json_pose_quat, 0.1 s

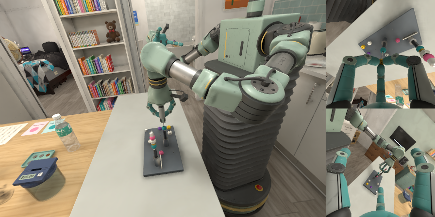R 397 -148 377, -10 99 -7, 98 11 13, 142, tips 0 -82 147, 71 41 147, -71 41 147. L 526 178 163, -3 -15 -99, 19 97 -15, 9, tips 0 14 132, 10 -5 132, -11 -5 132. Base. Camera 611 660 492, -16 -85 -51, -96 25 -11
{"right": {"position": [0.397, -0.148, 0.377], "rotation": [0.475, -0.452, -0.574, -0.490], "gripper": 0.142, "thumb": [0.000, -0.082, 0.147], "index": [0.071, 0.041, 0.147], "middle": [-0.071, 0.041, 0.147]}, "left": {"position": [0.526, 0.178, 0.163], "rotation": [0.006, -0.096, -0.992, 0.077], "gripper": 0.009, "thumb": [0.000, 0.014, 0.132], "index": [0.010, -0.005, 0.132], "middle": [-0.011, -0.005, 0.132]}, "base": [0.000, 0.000, 0.000]}

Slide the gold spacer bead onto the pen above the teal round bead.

{"right": {"rotation": [0.474, -0.452, -0.575, -0.490]}, "left": {"position": [0.526, 0.178, 0.161], "gripper": 0.000, "thumb": [0.000, 0.006, 0.126], "index": [0.005, 0.000, 0.128], "middle": [-0.004, 0.001, 0.127]}}
